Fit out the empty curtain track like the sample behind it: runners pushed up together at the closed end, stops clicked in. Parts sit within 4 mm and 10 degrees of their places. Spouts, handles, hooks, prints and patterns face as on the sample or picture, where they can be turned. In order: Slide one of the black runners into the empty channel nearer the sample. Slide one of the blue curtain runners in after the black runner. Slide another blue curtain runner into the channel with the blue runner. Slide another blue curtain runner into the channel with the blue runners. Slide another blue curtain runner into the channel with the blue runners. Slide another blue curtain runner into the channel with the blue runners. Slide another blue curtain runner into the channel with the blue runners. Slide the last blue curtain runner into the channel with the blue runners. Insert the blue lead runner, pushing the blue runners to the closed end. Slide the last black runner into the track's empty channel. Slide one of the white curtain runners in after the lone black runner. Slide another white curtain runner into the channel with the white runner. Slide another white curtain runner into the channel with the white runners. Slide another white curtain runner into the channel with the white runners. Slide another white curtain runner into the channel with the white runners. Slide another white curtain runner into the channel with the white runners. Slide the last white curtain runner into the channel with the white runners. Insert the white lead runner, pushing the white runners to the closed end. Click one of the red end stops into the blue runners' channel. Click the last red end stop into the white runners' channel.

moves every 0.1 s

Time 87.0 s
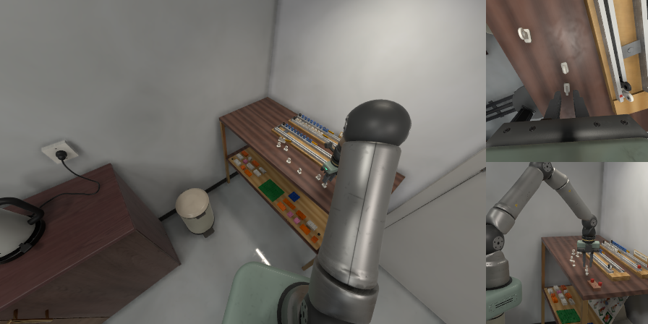C550 R600674364500600500593500537022e561553311

R500520499
R500508499501501500500
hold
hold
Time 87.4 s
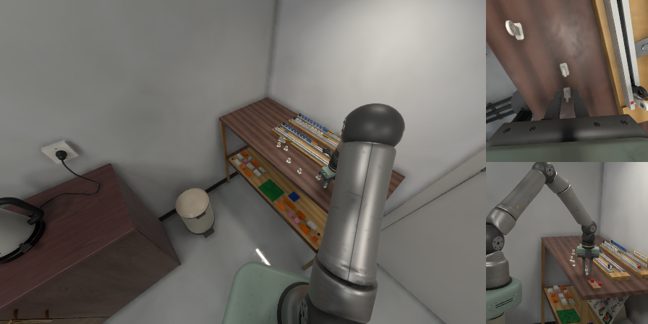C550 R600680364500600500593500537022e562556313

hold
R500500500500500500478
hold
hold
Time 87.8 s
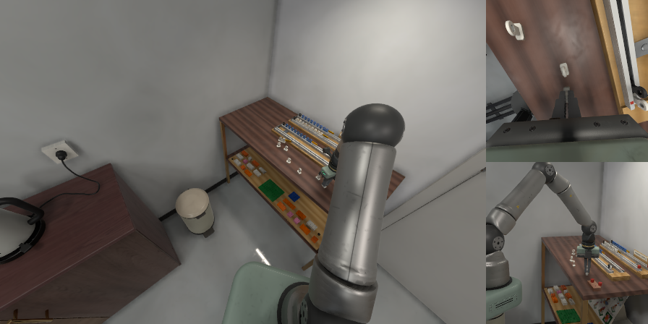C550 R600680364500600500593500537004e562556313

hold
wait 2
R503492500500498500500
R509484500500496500500
R526482500500493500500
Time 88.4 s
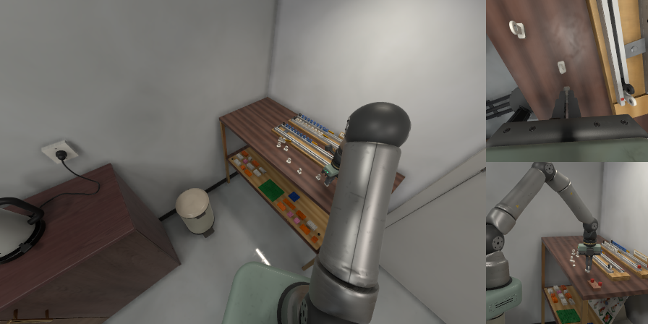C550 R603675364500600500591500541004e563554311

R541485500500490501500
R549487501500489501500
R549488500500489500500
R547491500500488499500
